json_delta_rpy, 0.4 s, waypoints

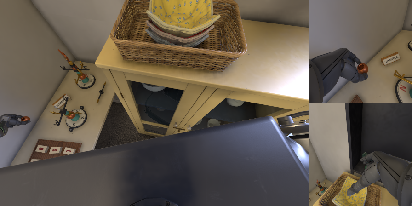R 395 -187 814, 31 59 -74, 94 -30 16, 81, tips 13 -10 103, 18 89 104, 3 90 105, -11 90 102, -24 88 86. L 406 587 158, 27 -25 -93, -67 -74 0, 15, tips 12 -21 104, 13 -58 105, 5 -38 53, -9 -34 48, -18 -34 44. Base. Camera 111 -10 750, 41 -8 -91, -19 -98 0

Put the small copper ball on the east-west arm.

{"right": {"position": {"x": 0.0, "y": -0.4, "z": 0.0}, "rotation": {"roll": 0.1, "pitch": 0.0, "yaw": 0.0}}, "left": {"position": {"x": 15.5, "y": -96.7, "z": 64.5}, "rotation": {"roll": -0.6, "pitch": 0.2, "yaw": -5.8}, "grip": 0.01, "thumb": {"thumb_x": 2.0, "thumb_y": -14.0, "thumb_z": -3.0}, "index": {"index_x": 1.9, "index_y": 15.1, "index_z": -4.2}, "middle": {"middle_x": 0.0, "middle_y": 0.0, "middle_z": -0.2}, "ring": {"ring_x": 0.0, "ring_y": -1.0, "ring_z": -1.0}, "little": {"little_x": 0.0, "little_y": -1.0, "little_z": -1.0}}}
